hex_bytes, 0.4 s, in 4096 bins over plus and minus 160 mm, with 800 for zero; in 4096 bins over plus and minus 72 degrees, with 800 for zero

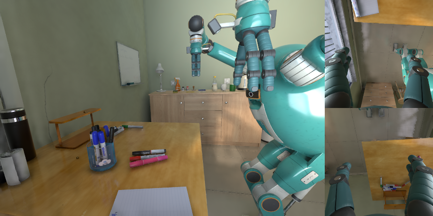R 174 -7 777, 0 100 0, -21 0 -98, 126, tips 0 -75 146, 12 74 147, -12 74 147. L 183 19 325, 0 100 0, 21 0 98, 126, tips 0 75 145, 12 -74 147, -12 -74 147. Camera 303, -1 21 98, 100 5 0

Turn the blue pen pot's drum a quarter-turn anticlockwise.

7F6802A227FC81180000080080080080080080080080080080C7FDA0A7F87F1800000800800800800800800800800800
